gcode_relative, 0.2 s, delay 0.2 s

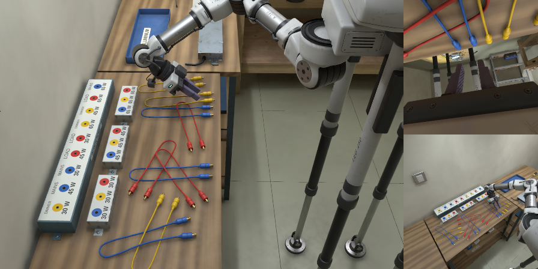R 586 -181 901, -75 -1 -66, 2 -100 0, 28. Base. Camera 516 976 1804, 3 -73 -69, -100 -4 -1

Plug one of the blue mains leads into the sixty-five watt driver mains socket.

G91 G1 X0.2 Y-0.3 Z0.0 A-0.1 B0.0 C-0.1 S28.0
